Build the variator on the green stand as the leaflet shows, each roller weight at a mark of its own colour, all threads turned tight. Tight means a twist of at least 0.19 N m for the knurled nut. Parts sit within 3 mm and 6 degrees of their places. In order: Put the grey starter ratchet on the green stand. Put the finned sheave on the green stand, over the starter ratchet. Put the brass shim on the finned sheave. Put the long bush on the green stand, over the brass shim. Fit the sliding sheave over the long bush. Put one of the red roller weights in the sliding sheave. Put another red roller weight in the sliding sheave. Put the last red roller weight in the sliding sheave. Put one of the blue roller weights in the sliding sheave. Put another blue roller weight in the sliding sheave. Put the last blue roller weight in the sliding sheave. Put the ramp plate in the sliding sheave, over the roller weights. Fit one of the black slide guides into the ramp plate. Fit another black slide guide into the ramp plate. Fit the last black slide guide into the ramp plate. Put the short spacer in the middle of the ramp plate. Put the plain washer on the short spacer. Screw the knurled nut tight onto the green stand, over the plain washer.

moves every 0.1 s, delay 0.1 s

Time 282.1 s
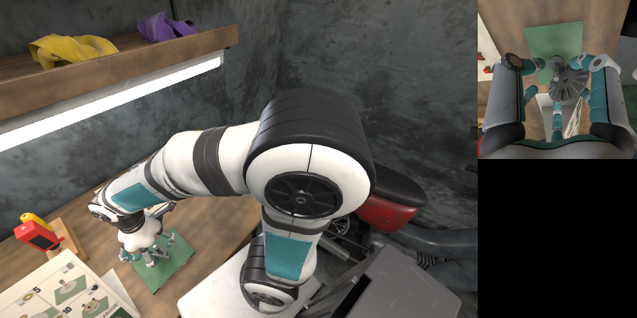C546 R431648308500600500481500402071t500457647i542486647m526536647r474536646l457486647e513528286

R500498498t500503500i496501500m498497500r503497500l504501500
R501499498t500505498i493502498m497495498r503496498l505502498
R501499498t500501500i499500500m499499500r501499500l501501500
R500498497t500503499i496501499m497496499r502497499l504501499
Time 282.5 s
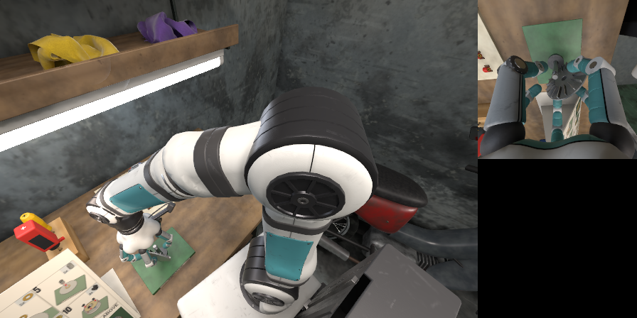C546 R431647307500600500481500402059t500463646i536488646m522530646r478531646l464488646e513528286

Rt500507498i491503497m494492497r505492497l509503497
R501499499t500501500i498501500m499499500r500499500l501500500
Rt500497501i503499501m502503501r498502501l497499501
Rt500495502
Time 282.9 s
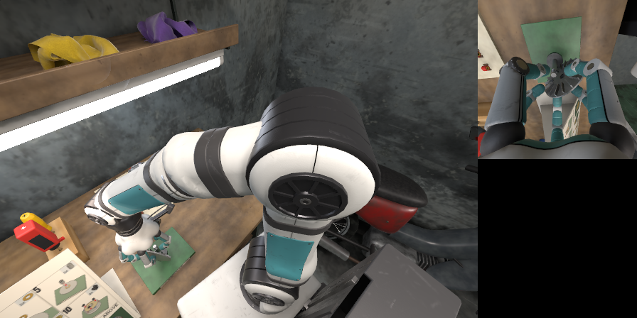C546 R431647306500600500481500402046t500468645i529490644m518524644r482525644l470491644e513528286

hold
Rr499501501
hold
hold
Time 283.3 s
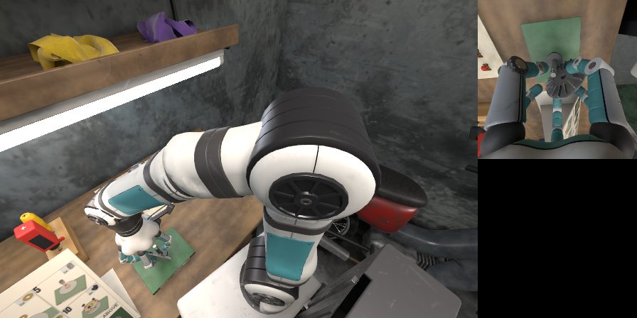C546 R431647306500600500481500402057t500463646i535489646m522530646r478529646l465489646e513528286

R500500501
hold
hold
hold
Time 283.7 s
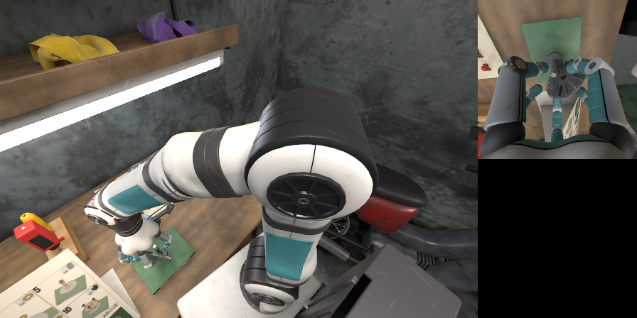C546 R430647306500600500481500402058t500463646i535489646m522530646r478530647l465489646e513528286

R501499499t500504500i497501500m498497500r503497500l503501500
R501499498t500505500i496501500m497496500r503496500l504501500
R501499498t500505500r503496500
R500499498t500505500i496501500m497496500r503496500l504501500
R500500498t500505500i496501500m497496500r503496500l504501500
